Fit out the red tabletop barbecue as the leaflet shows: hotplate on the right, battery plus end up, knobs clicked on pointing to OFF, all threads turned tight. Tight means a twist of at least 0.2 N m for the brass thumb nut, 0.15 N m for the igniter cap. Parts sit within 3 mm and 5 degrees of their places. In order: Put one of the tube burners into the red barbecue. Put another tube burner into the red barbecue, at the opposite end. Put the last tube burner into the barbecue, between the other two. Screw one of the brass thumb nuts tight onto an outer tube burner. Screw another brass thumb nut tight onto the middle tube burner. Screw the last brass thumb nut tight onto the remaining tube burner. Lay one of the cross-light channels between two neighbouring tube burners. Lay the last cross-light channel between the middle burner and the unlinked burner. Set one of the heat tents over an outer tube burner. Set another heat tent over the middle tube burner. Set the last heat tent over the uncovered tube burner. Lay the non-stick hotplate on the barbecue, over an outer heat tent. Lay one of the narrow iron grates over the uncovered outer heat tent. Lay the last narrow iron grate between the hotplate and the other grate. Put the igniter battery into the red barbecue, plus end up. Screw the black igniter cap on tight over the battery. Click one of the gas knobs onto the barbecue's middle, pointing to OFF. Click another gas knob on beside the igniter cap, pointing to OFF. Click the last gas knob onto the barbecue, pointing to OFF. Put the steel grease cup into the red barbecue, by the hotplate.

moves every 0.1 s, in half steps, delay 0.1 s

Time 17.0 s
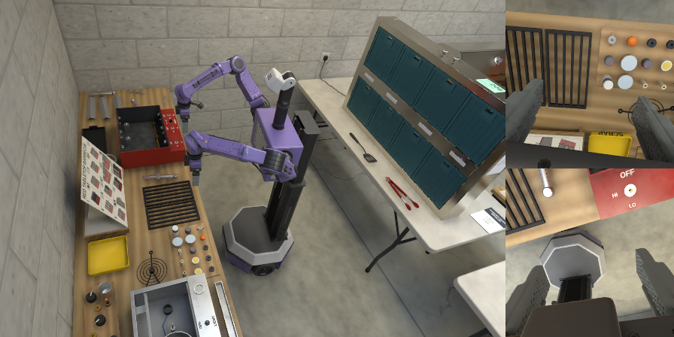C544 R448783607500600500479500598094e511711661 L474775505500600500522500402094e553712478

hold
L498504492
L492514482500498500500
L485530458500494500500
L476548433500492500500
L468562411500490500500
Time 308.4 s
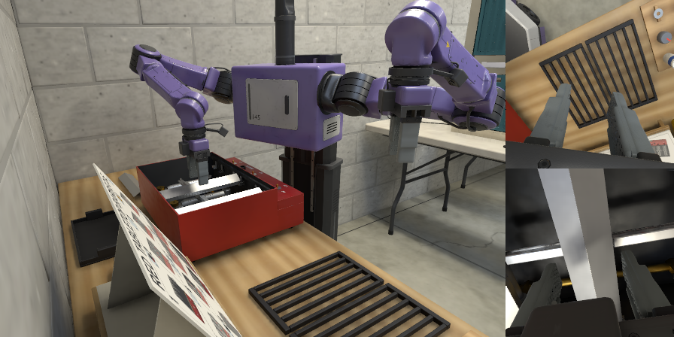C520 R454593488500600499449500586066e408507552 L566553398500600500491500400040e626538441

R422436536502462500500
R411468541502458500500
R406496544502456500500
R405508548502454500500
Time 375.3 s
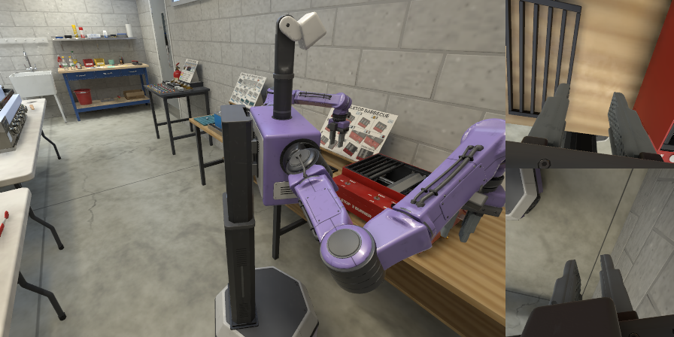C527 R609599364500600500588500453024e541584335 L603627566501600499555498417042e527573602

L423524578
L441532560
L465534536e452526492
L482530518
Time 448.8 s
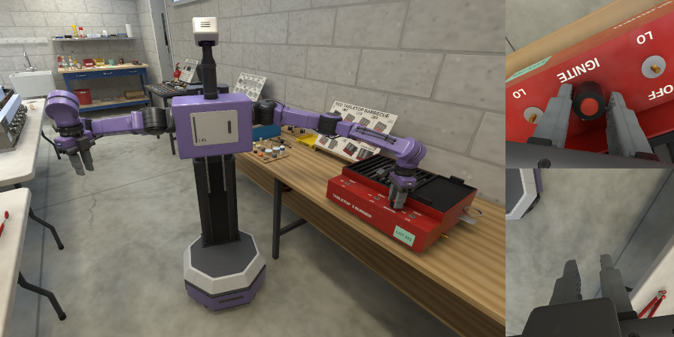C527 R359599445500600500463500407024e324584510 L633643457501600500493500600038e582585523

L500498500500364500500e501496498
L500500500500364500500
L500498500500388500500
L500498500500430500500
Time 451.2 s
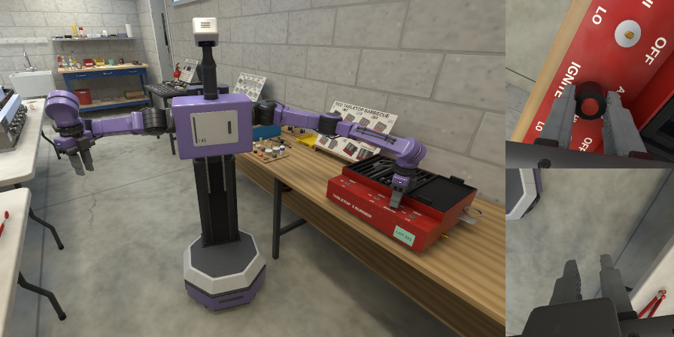C527 R359599445500600500463500407024e324584510 L633643456500600500569500572031e582585524

L501500502501636498500
L501500502501638498500
L501500502501638498500e500506500
L501500502501638498500
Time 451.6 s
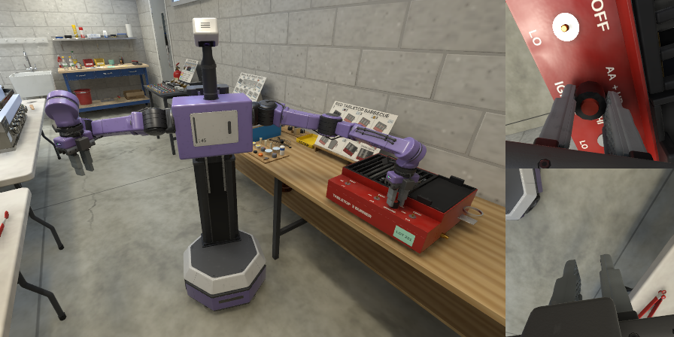C527 R359599445500600500463500407024e324584510 L632643456500600499600500498031e582586524

L501500502501638496500
L503498503501636496500e499510502
L503498503501636496500
L503498503501636498500
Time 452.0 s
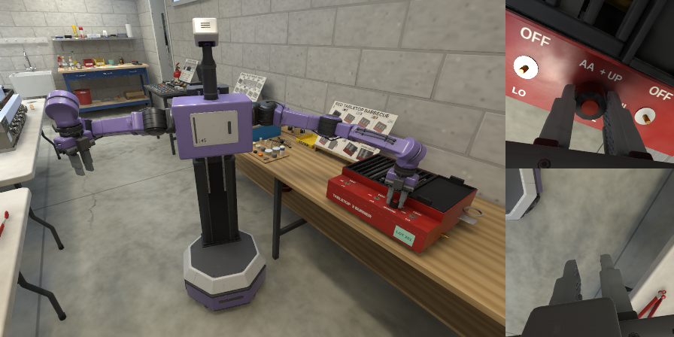C527 R359599445500600500463500407024e324584510 L632643456500600500567500426031e582587523

L503498503501638498500
L504498501501638498500
L504498501501636498500e498508501
L504498501501636498500
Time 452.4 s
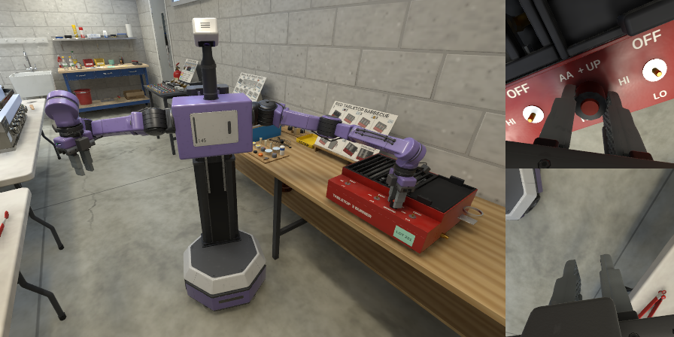C527 R359599445500600500463500407024e324584510 L632643457500600500491500400031e581588523

L504498501501636498500
L504498501501638498500
L504498501500638500500
L504498501500630500500e498504499
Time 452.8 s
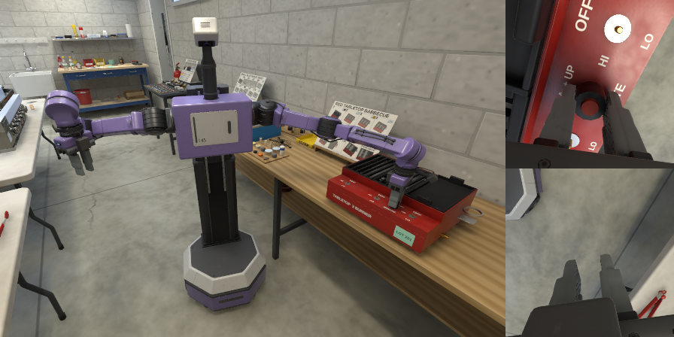C527 R359599445500600500463500407024e324584510 L632643457500600500421500439031e581589523

L504498501501592498500
hold
hold
hold
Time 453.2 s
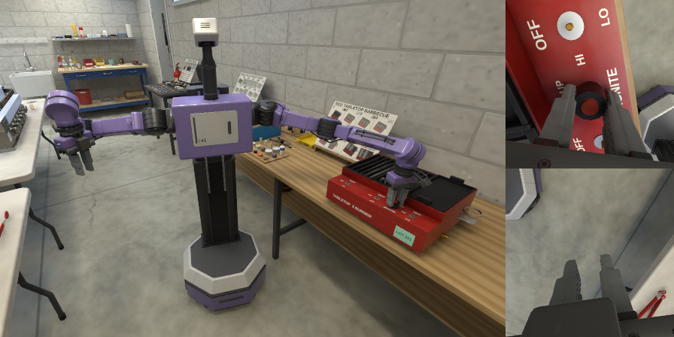C527 R359599445500600500463500407024e324584509 L632643457500600500401500485031e581589523

hold
L502498501500500500510
L502498501500500500507
hold
hold
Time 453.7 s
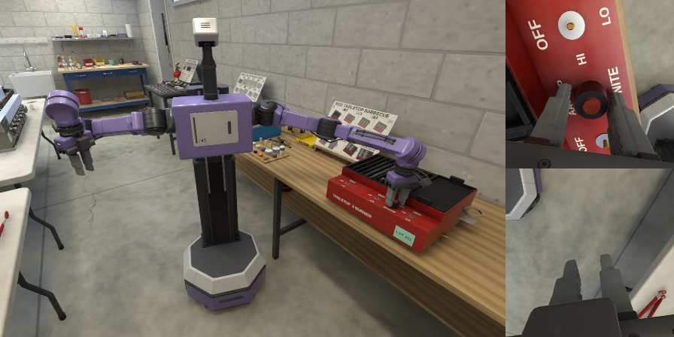C527 R359598445500600500463500407024e324584509 L633643457500600500401500486038e581589523

L501498498501476498500
L500498500501436498500
L500500500498400499500
L500500500498382499500e501502502
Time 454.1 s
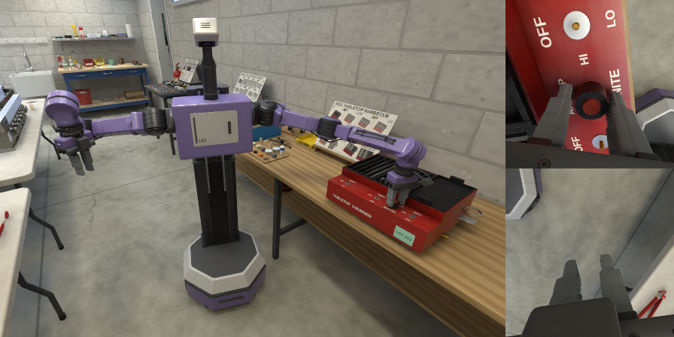C527 R359599445500600500463500407024e324584509 L633643457501600500404501473038e581589523

L500500500498376499500
L500500500500376500500
L500500500500376500500
L500498500499376502500
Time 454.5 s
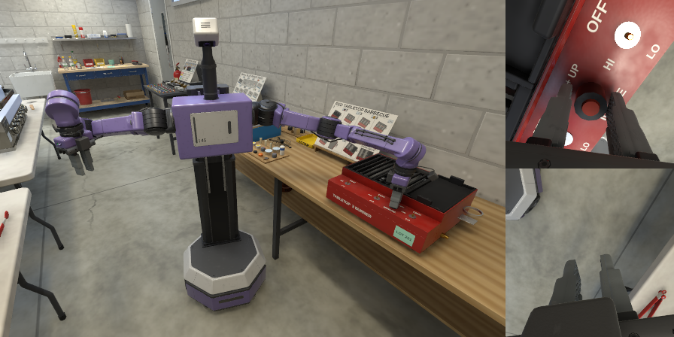C527 R359599445500600500463500407024e324584509 L633643457501600500445500416038e581589524

L500498500498374501500e502498501
L499500502500374500500
L499500502500376500500
L500500500500376500500
